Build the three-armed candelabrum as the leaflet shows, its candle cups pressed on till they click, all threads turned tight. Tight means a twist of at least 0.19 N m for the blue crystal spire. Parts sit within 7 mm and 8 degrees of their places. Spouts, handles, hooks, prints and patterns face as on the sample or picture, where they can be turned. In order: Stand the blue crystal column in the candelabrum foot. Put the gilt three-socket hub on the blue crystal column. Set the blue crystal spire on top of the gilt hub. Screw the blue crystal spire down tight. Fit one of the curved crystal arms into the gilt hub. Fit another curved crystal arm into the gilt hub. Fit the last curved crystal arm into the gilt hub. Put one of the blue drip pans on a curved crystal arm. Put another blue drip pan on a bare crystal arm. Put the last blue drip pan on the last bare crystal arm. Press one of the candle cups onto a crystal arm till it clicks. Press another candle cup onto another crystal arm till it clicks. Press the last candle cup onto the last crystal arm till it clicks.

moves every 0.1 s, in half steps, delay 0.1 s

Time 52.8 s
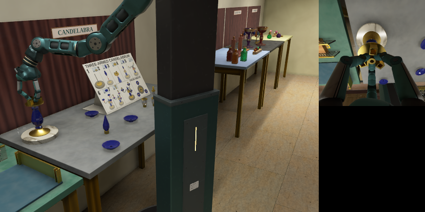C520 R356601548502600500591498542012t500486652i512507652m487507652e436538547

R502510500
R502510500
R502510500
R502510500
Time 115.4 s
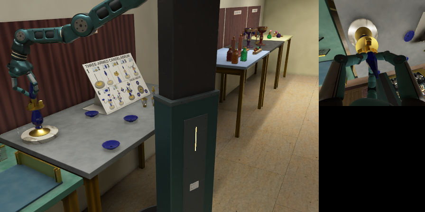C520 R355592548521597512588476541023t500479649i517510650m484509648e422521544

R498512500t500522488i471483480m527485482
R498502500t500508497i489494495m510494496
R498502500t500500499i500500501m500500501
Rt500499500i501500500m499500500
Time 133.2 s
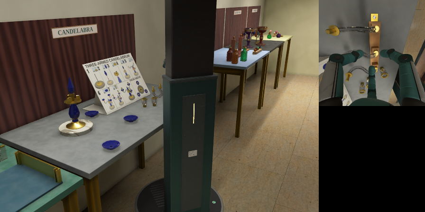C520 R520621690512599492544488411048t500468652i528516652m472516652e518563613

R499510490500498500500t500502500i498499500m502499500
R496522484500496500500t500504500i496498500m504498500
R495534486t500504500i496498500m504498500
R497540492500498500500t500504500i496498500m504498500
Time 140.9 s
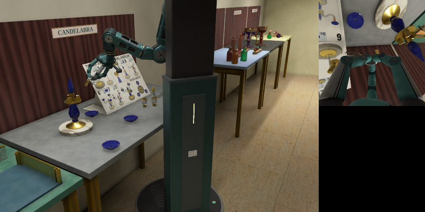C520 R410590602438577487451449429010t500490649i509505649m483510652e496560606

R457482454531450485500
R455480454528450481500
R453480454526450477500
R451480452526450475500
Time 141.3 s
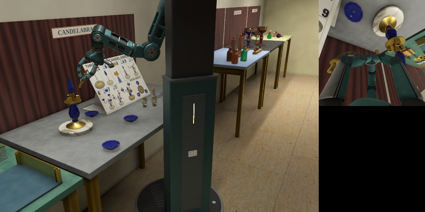C520 R401587592453587485476471407010t500490649i509505649m483510652e481554600

R453486452524450478500
R453488448522450478500
R457494450520452478500
R464498455516456482500
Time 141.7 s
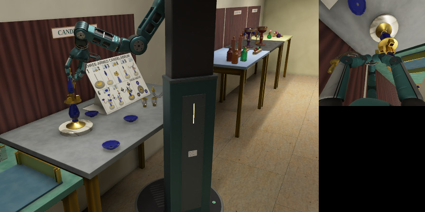C520 R391585582475596487508489401010t500490649i509505649m483510652e466543592

R475508466511462487500
R484512477507470491500
R491512487505480493500
R495506492504488498500
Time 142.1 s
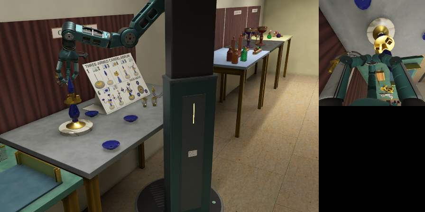C520 R387587576487599490531494405010t500490649i509505649m483510652e460537588

hold
R500500500
hold
hold
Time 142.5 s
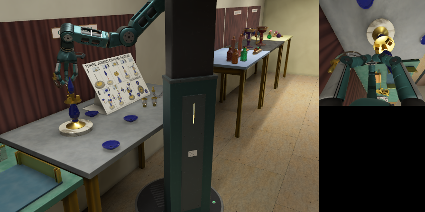C520 R386587575488599491535495406010t500490649i509505649m483510652e460537588

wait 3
R500502500498500498500
R498506502495502494500
R498508502495506490500
R498510502495506490500
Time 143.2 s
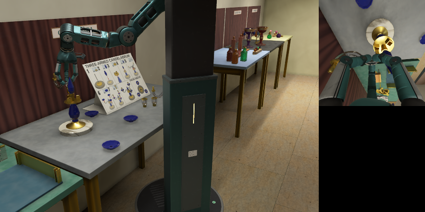C520 R386588575491599489534492406010t500490649i509505649m483510652e458535588

R498512502
R500510502
R502510500
R502512500
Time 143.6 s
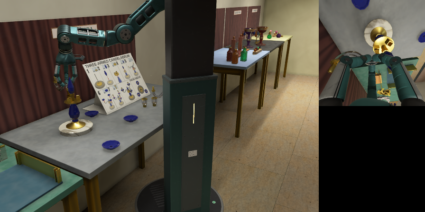C520 R386591576494599487531489406010t500490649i509505649m483510652e457534589

R502512500
R500512500
R500512500
R500510500
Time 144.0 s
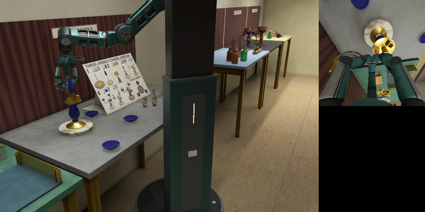C520 R386594575494599487531489406009t500490649i508505649m483510652e457534588

R502510500
R502510500
R502508500
R500504500
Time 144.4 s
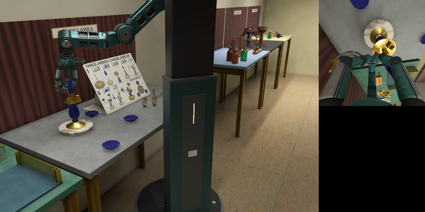C520 R386596575494599487531490406009t500490649i508505649m483510652e457534588

hold
hold
Ri479488484
Rt500508495i485492489m523487485
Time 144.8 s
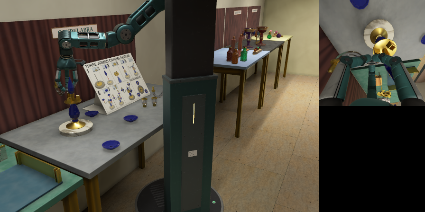C520 R386596575494599487531490406010t500490649i508505649m483510652e457534588

Rt500493500i502501498m507496494
R500498500t500480503i516509502m492505499
R500488500t500479504i519511504m489507501
R502476502t500482503i520511504m487507501
R511466513500504498500t500494501i509505502m493504501
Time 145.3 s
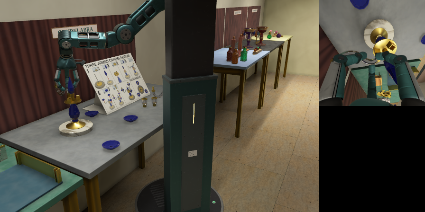C520 R386595575494599487531490406040t500470652i523514652m476514652e457534588

R523464532500508496500i502501500m498501500
R546480564500514496500
R567502592499518494500t500501500
R578520605501520492500
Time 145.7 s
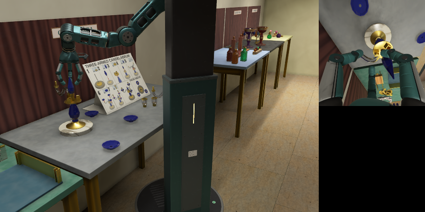C520 R393590584495599487524489404050t500467652i529516652m471517652e464542595

R581526609501520492500
R580530605501520492500
R580530603501520492500
R584530598501520492500
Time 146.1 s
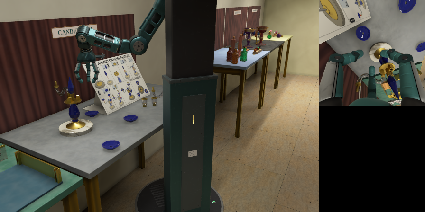C520 R409595606498599488510488401049t500467652i528516652m471516652e477553606

R589530594503522494500
R597528589503522494500
R601526585503520492500
R604524578501520492500
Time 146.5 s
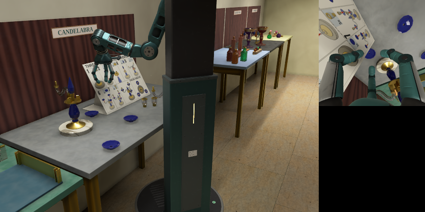C520 R428601625501599489494489401049t500467652i528516652m471516652e492559612

R607524572503520492500
R613522565503520494500
R615522563503520494500
R617522563503520494500
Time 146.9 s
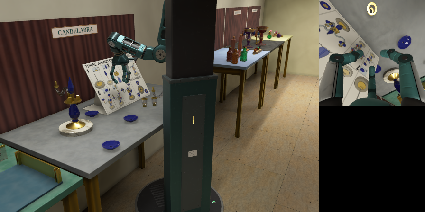C520 R451605640504599490479491403049t500467652i528516652m471516652e509563613

R616522561503520492500
R616520561503520492500
R614520561505520491500
R614522561505520493500
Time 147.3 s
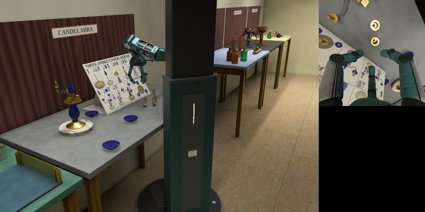C520 R475610653507599490465493407049t500467652i528516652m471516652e522563608

R614526561505520493500
R604530556505520493500
R587532548505516493500
R564534534503512494500
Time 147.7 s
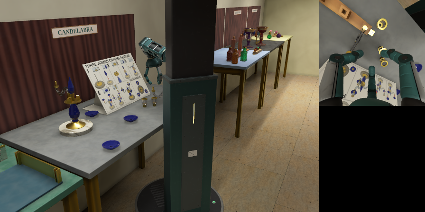C520 R498615664510599491452497412049t500467652i528516652m472516652e524563602

R541534524504508496500
R519526514502506498500
R509514507502504498500
R502506504
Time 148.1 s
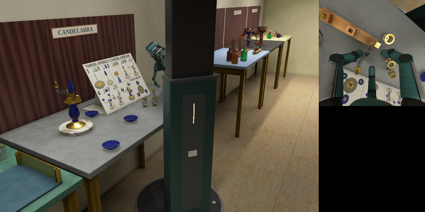C520 R506621668511599492447499415049t500467652i528516652m472516652e523563602

hold
hold
hold
R504516498t500505500i496498500m504498500
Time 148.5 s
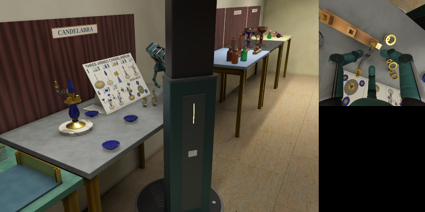C520 R506621669512599492446500416049t500467652i528516652m472516652e523563602

R506534495
R506544495t500505500i496498500m504498500
R504542498t500505500i496498500m504498500
R502532500t500505500i496498500m504498500
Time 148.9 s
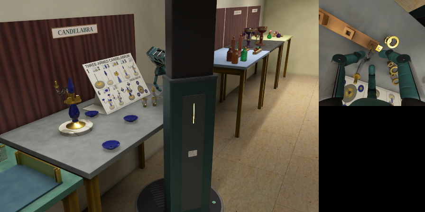C520 R507629668512599492446500416038t500474652i524514652m476514652e523563601

R500520500t500505500i496498500m504498500
Rt500505500i496498500m504498500
Rt500505500i496498500m504498500
R500500500t500505500i496498500m504498500
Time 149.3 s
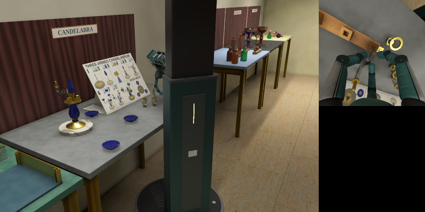C520 R507632668512599492446500416027t500480653i519511652m481511652e523563602

Rt500505500i496497500m504498500
R500502500500498500500t500500499i496497500m504497500
Rt500502499i498499499m502499499
Rt500511495i488493494m512493494
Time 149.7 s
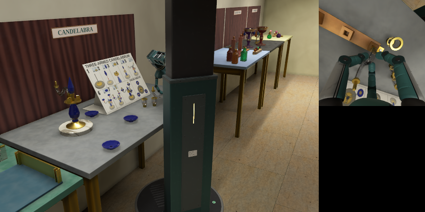C520 R507632668512599492447500415021t500482653i516509653m483510653e523563602

R500500500t500520490i479488486m521488486
Rt500524486i473484481m527484481
Rt500524486i475485482m524486483
Ri477486483
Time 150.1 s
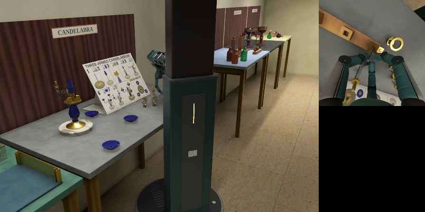C520 R507632668512599492447500415014t500483652i513507651m487507650e523563602

Rt500524487i478486484m522487485
Ri478486484m522486485
Ri478486484m521486485
Ri478485484m521486485
R498498498i478485484m521486485
Ri478485484m521486485
Ri479485484m521485485
Rt500524486i479485484m521485485
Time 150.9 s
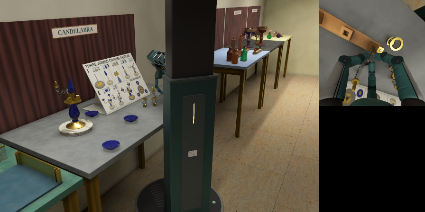C520 R507632668512599493447500415014t500483652i513507651m487507651e523563601

Ri479484484m520485485
R498492500i479484484m520485485
R498482500i479484484m520485485
R496464498i480484484m520485485
R491446493500496502500i480484484m520484485
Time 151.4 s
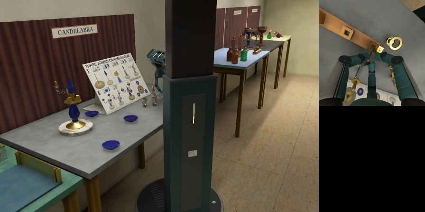C520 R506628668512599493447500415014t500483652i512507651m487507651e524563601

R472438477498486502500i480483485m520484485
R443434453496474502500i481483485m519484485
R421438433494464505500i481483485m519484485
R412446424494460505500i481483485m519484485
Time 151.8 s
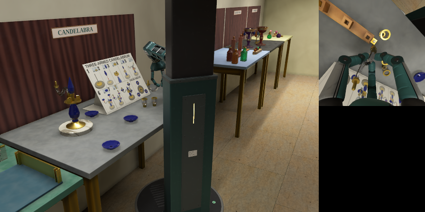C520 R496616660512599493462498408014t500483652i512507650m487507651e528562600

R410454418496460504500i481483485m519484486
R409458414498460504500t500525486i481483485m519484486
R413462412499460506500i481483485m518483485
R415464410497460506500i482483485m518483485
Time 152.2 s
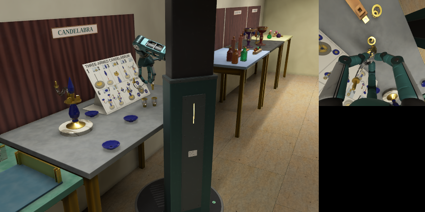C520 R478607643511599496490497401014t500483652i512507650m487507651e531562606

R417466410497460506500i482483486m518483486
R417466408499460506500i482483486m518483486
R417468408499460506500t500525485i482483485m518483486
R415466406499460506500i482482486m518483486
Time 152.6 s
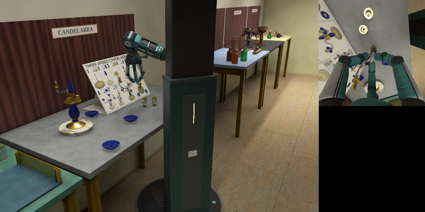C520 R462600624509600498518497402014t500483652i512507650m487507651e522563610

R415466406499460506500i482482486m517483486
R415466408499460506500i483482486m517483486
R417466408498462504500i483482486m517483486
R415464406498462504500i483482486m517483486
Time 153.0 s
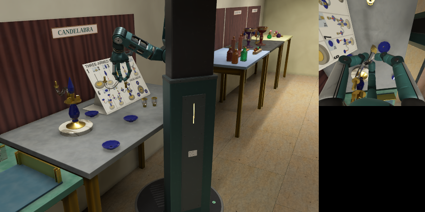C520 R444593605506600500545498411014t500483652i512507650m487507651e506563607

R417464406498462504500i483482486m517483487
R417464406498462504500i483482486m517483487
R417466406500462504500i483482486m516483487
R419468405500462504500i484482487m516482487
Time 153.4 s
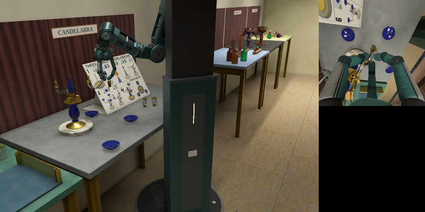C520 R427586586504600502567499426014t500483652i512507650m487507651e490558597

R418470403500462504500i484482487m516482487
R420472401500462504500i484482487m516482487
R420476403500462504500i484482487m516482487
R421480407500460502500t500526485i484482487m516482487
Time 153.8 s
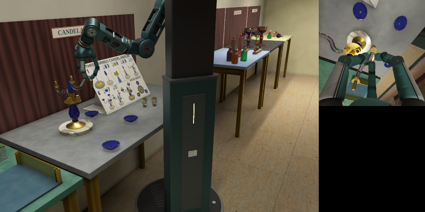C520 R410581566502600504585501447014t500483652i512507650m487507651e477548585

R420492425500460502500i485482487m515482487
R425508451500460502500i485482487m515482487
R442526477500466502500t500526484i485481487m515482487
R464536497500474502500i485481487m515482487
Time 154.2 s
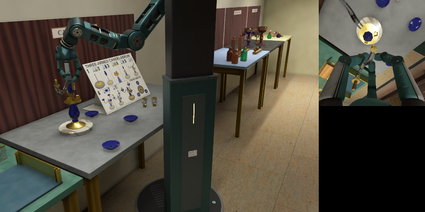C520 R395582554500600506596501473014t500483652i512507650m487507651e467539579

R483536508498482502500i485481487m515482487
R495524507498490502500i485481487m515482487
R500510504i486481487m514482487
R500502502i486481488m514482488
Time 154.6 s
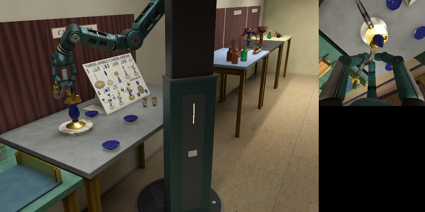C520 R393587555499600506598502481014t500483652i512507650m487507651e467540581

Ri486481488m514482488
R500500500i486481488m514482488
Ri486481488m514481488
Ri486481488m514481488
Ri487481488m513481488
R502500500i487481488m513481488
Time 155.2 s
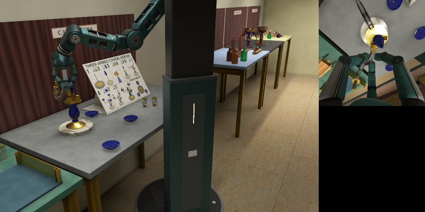C520 R393587555499600506598502481014t500483652i512507650m487507651e467540581

Ri487481488m513481488
Ri487481489m513481489
Ri487481489m513481489
Ri488481489m513481489
Ri488480488m513481488
Ri488481488m512481488
Ri488481489m512481489
Ri488481489m512480489
Ri488481489m512480489
